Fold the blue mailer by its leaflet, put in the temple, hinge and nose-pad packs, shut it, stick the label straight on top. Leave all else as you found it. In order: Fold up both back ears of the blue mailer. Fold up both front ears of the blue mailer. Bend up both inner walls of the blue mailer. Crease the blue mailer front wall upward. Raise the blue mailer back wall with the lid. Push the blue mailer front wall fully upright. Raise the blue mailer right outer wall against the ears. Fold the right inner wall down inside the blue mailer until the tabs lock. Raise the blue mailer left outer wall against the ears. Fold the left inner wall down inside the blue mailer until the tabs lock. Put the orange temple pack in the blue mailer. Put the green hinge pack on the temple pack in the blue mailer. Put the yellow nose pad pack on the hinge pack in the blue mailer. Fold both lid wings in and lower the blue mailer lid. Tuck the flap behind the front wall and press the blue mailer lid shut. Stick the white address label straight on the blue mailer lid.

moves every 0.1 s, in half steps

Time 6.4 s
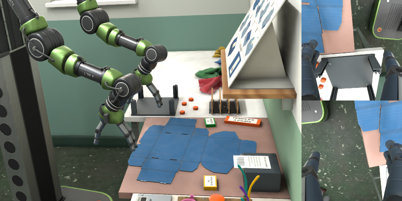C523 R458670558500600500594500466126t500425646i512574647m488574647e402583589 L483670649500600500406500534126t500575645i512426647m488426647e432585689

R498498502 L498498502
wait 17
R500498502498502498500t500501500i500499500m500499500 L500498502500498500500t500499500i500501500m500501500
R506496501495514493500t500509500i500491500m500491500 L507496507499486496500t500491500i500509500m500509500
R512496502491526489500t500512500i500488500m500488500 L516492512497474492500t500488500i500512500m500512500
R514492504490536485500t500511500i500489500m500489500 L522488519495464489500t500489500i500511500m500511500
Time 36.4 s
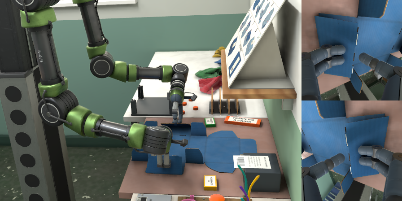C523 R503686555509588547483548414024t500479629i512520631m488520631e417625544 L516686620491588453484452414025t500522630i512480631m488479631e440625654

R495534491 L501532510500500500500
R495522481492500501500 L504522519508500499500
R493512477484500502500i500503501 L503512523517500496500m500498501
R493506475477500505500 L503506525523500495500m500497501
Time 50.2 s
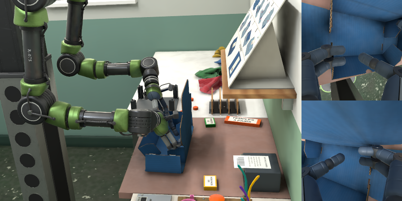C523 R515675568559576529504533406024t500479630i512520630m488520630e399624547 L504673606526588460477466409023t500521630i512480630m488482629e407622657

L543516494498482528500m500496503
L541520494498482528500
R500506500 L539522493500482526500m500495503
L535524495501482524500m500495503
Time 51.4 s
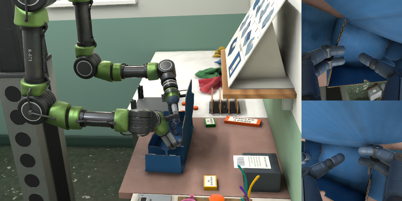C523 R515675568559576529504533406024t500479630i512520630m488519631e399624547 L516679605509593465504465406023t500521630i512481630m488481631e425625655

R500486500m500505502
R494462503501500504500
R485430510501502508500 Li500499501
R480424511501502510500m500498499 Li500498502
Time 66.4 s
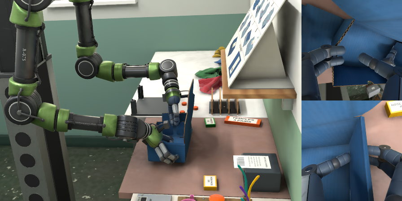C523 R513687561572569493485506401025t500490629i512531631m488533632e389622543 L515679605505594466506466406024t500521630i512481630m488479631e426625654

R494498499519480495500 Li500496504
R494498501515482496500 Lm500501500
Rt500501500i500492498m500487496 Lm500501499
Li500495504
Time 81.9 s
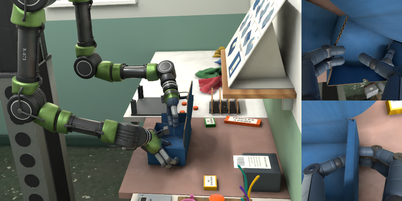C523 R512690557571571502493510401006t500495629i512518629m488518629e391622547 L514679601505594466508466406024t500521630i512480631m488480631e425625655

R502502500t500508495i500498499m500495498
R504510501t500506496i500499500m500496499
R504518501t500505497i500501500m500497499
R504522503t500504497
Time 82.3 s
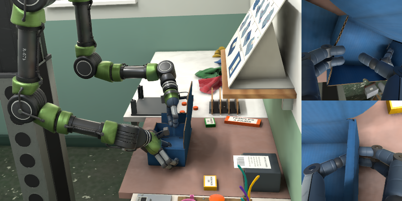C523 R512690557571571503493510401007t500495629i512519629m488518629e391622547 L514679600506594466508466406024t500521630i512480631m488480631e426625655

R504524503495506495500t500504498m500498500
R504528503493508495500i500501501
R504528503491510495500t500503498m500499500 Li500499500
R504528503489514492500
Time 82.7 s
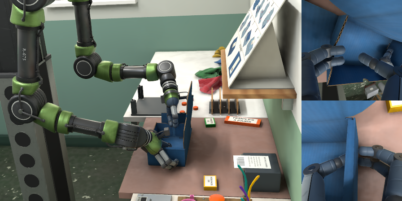C523 R512691556569573501492508401008t500494629i512520629m488518630e392622547 L514679600506594466508466406024t500521630i512480631m488480631e426625655

R505526505487514492500
R505526505487516490500t500504498i500501500
R507526507485516490500
R507524507485516490500
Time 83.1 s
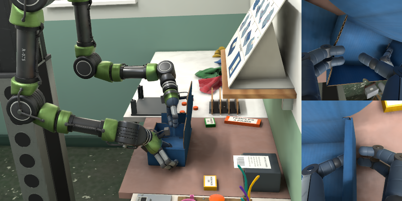C523 R511691555568573495488505401011t500491630i512521630m488517629e391622546 L513679600506594466508466406024t500521630i512480631m488480631e426625655

R507526511485514490500
R506526513487512490500 Lm500495504
R506522513493506491500t500507497
R504514515503494490500
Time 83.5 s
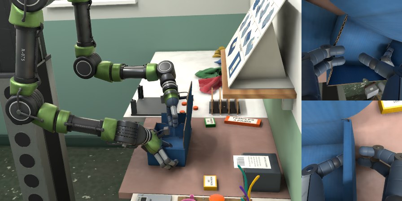C523 R512691555569572494487504401011t500490631i512521630m488517629e390622546 L513679600506594466508466406023t500521630i512480631m488481631e426625655

R504508515507490491500
R505506511504496488500 Lm500493503
Rt500504498 Li500500501
Ri500499500
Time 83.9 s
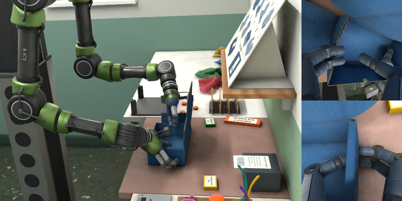C523 R512691557570571501492509401008t500495629i512521630m488518630e391622547 L514679601506594466508466406023t500521630i512480630m488481631e426625655

Lm500492503
Rm500498500
hold
R503508505499504494500
R501504504500504502500 Lm500493502
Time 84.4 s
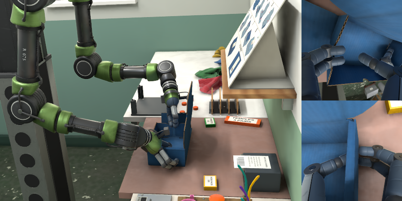C523 R512691557570572501492509401007t500495629i512520629m488518630e391622547 L514679600506594466508466406024t500521630i512480631m488480631e426625655

R500500502501504510500
R502500502496508512500
R502500502491512509500 Li500499501
R500500502490512499500m500497499
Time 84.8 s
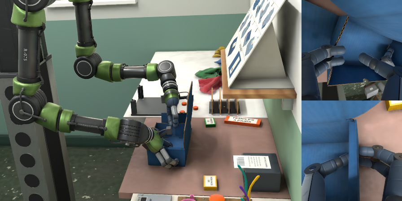C523 R512691557565576497488506401007t500495629i512520630m488519630e392622546 L514679601506594466508466406024t500521630i512481630m488480631e425625655

R500504502491508489500 Li500498501
R500512502494504483500t500502499
R500520502494502483500
R498526502494504487500
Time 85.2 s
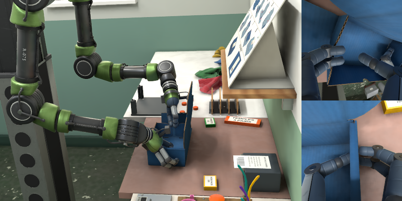C523 R512691557569572493486504401007t500495629i512520630m488518630e391622545 L514679600506594466508466406024t500521630i512480630m488479631e426625655

R498528502t500503498m500498499
R497528504495504491500
R497526504493506489500 Lm500495503
R497524504493506489500 Li500498501
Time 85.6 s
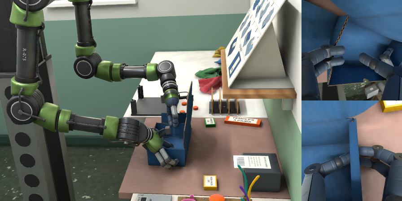C523 R512691556567574490483501401007t500495629i512520630m488518630e391622545 L514679601506594466508466406024t500521630i512480630m488480631e426625655

R499524504494506487500
R499524506494504487500
hold
hold
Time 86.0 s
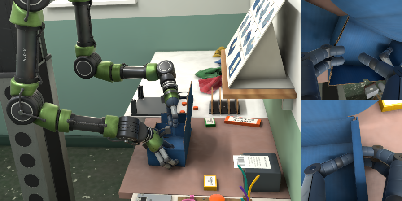C523 R512692557566573486481498402006t500497628i512520630m488519630e391622544 L513679601506594466508466406024t500521630i512480630m488480631e426625655

Lm500495503
hold
Rt500501500
R498512500 L496504497
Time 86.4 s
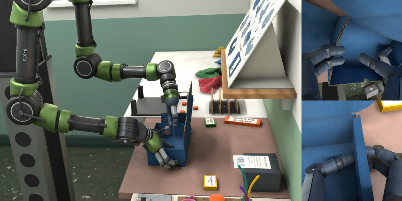C523 R512693557568571483479497402006t500498628i512521630m488521630e390622543 L514679601506594466508466406024t500521630i512480630m488480631e425625655

R498506500503496492500 L496490497
R498504500 L490466499499504494500m500496502
L478434497496514481500i500500501
L472428496495518475500i500501500m500501499
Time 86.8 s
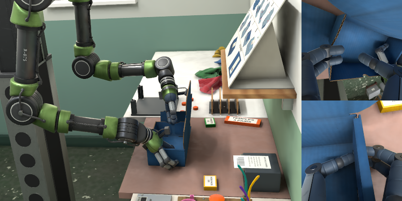C523 R512693557569571484479498402006t500497628i512521630m488520630e390622543 L512673600509593465502465406027t500521630i512479632m488476633e423625656

L478448497i500501499m500503498
Li500501499m500504498
hold
Lm500502499
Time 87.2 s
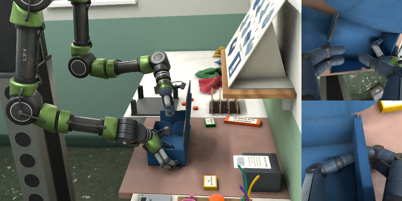C523 R512692557569571485480498402006t500497628i512521630m488520630e390622543 L510668600513592463496463407024t500521630i512480631m488479631e419624656

hold
L502500502t500504500i500496500m500496500
L507494521496504501500t500513500i500488500m500488500
L514490542490506503500t500520512i500480512m500480512
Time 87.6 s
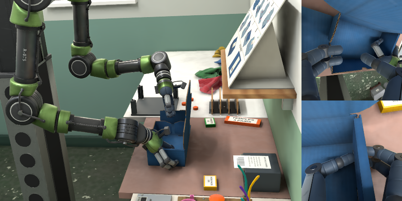C523 R512692557569571485480498402006t500497628i512521630m488520630e390622543 L511667602513592462496462407038t500528630i512473631m488473631e420624656

L520486559487510504500t500520515i500479515m500479515
L524484564485510504500t500513513i500486513
L525484566485510504500t500507506i500494506m500494506
L525484566485510504500
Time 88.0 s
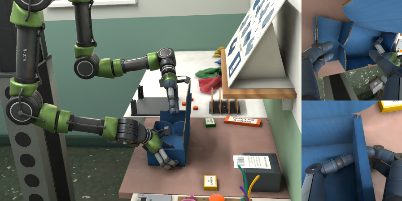C523 R512692557569571485480498402006t500497628i512521630m488520630e390622543 L515665612508588453492454412074t500546645i512455646m488455646e424625654

L525488566485512504500
L524494564483512506500
L522512558483514506500
L518530549481514505500
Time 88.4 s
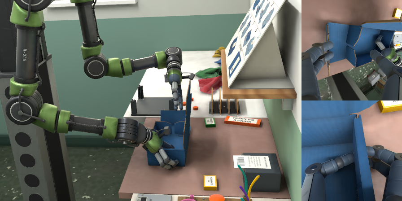C523 R512692557569571484480498402006t500497628i512521630m488520630e390622543 L518665622502583445487445417074t500546645i512456647m488455647e433625654

L513548536481514505500
L509560523483512506500i500499500
L504566513483512506500
L503566508485510504500
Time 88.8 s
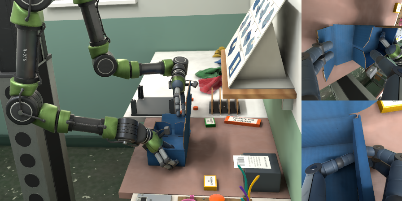C523 R512692557569571484480498402006t500497628i512521630m488520630e390622543 L520674626495576436483436425074t500546645i512455647m488455647e443625656

L499548504490508503500
hold
hold
Lm500499499
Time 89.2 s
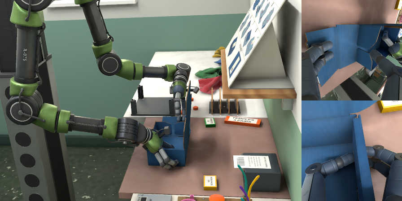C523 R512692557569571484480498402006t500497628i512521630m488520630e390622543 L520679627493574433481433428074t500546645i512455647m488456647e447624657

L498500500
hold
R498504502504496503500 L498490500
R498502502504496513500 L494470497503498496500m500498500
R498500500510492517500 L493452495503498492500
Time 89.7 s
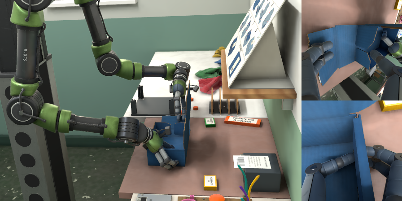C523 R512693557566574485481498402006t500497628i512521630m488520630e390622543 L520676627494575434481434427074t500546645i512455647m488455646e446624657

R496498499518486517500m500496500 L491444493501498490500
R496496497521484509500 L492442497501498490500m500500501
R496498499516486498500m500496499 L494442503503498490500
R498500500509490491500 L496444514505498493500m500501500
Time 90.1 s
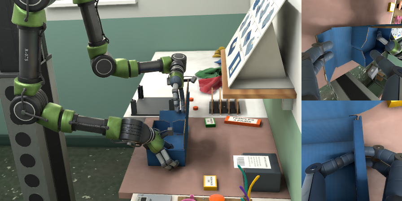C523 R512692557563577497488506401006t500497628i512521630m488520631e393623545 L519667627499576435478437426075t500546645i512455647m488455647e441625656

R498502500504494486500t500502499 L499448522505498493500
R498504500502496488500 L501460524505498495500
L500476516
hold
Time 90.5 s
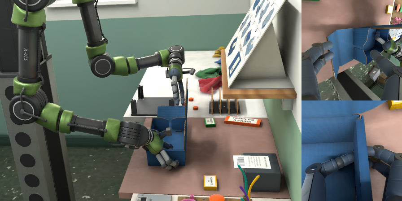C523 R512692557566575498490507401006t500497628i512522630m488520631e392623546 L519661630502578437477439424074t500546645i512455647m488456646e439625656

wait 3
Lm500499500
L498498500
Lm500498500
hold
Lm500499500
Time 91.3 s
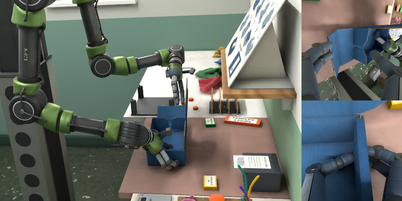C523 R512692557567575498490507401006t500497628i512522630m488520631e392623546 L519661630502578437478439424074t500546645i512455647m488455646e439625656

hold
hold
R498504500494500499500t500501500i500499500m500498500 L495508503506498499500t500492491i500508490m500510489
R498504500486500502500t500500501i500499500m500499500 L493518509514496500500t500488485i500512485m500513484
R500504500479498503500t500498500i500502500m500502500 L490524513520496499500t500487486i500512486m500512486
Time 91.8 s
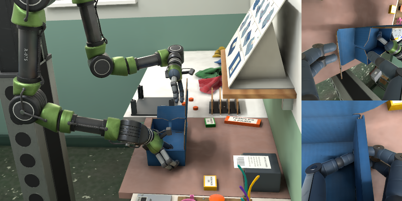C523 R512693557566575494489502401006t500497629i512522630m488520631e392622545 L519662631503581441478443421054t500537635i512465636m488467635e438625655

R500502500479500505500t500497500i500503500m500503500 L488526514522494499500t500489491i500510492m500510493
R498498498488506502500t500496499i500505500m500505500 L488528516522494499500t500489497i500511497m500510498
R497492495498512500500t500489500i500505500m500507500 L488528516524494499500t500490499i500510499m500506500
R495488493506508497500t500486500i500502500m500505500 L488528516524494499500t500494499i500506499m500506499
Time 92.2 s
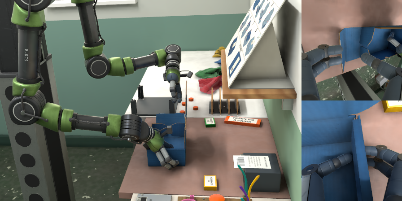C523 R512692557564576487486495401019t500490629i512527630m488525631e392622544 L517667634504588452481454413031t500524630i512477631m488476631e435625654

R497484492509500493500t500488501i500498500m500501500 L488526516524494499500t500499499i500501499m500501499
R497484492512492487500i500495500m500496500 L487528518522496499500t500496498i500503499m500504499
R499486494512488484500i500494500m500494500 L489530519522496501500t500498500i500502500m500503500
R499492496510490485500i500494500m500494500 L490532517522496503500t500497499i500502499m500502499
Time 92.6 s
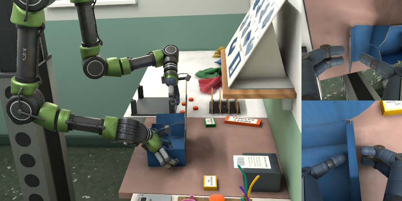C523 R512690556569572494489502401024t500480629i512522630m488522631e390622546 L515672637505593464483466408025t500521629i512479630m488479630e432625654

R498496498506492489500 L490534513524496503500t500494497i500505498m500505498
R498502500 L488538511524496505500t500499500i500501500m500501500
R498508500 L487542506523498507500t500497500i500502500m500502500
R498512500 L487546504521498509500t500503503i500498502m500498502
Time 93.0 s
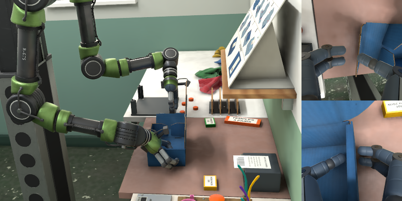C523 R512690556572570497492504400022t500480629i512519630m488519630e390622547 L514679639503597477486478403020t500518628i512482630m488481630e430625653

R498514500 L488548498521498509500
R498514500 L490550486515498508500t500503501
L489550474511500506500
L487544474505500505500t500510506
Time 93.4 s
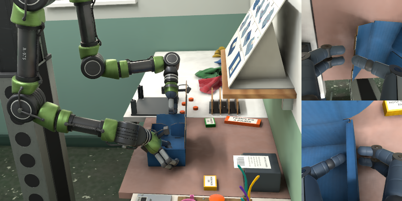C523 R512690556570571497492504400021t500480629i512519630m488519630e391622547 L513685639499599485488485402010t500507618i512480631m488480631e431625653

L489532478t500517512
Lt500523516
Lt500508505
Lt500499499
